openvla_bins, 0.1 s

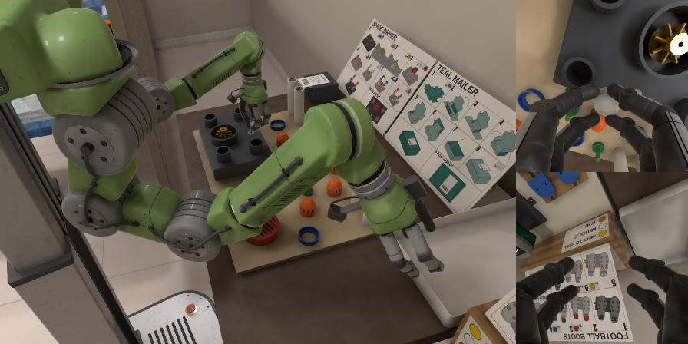R 255 117 613, 61 67 43, 18 -64 75, 60, tips 18 -38 147, 18 38 147, -18 38 147, -18 -38 147. L -7 -156 1257, 7 76 65, -60 -49 63, 7, tips 20 12 146, 18 -11 146, -18 -10 146, -18 12 146. Base. Camera 839, -6 -76 -65

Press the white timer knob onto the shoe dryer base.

128 128 128 128 128 128 122 128 128 128 128 128 128 128 128 128 128 128 128 123 124 145 128 125 128 3 127 126 127 128 131 127 128 132 127 128 124 127 128 128 128
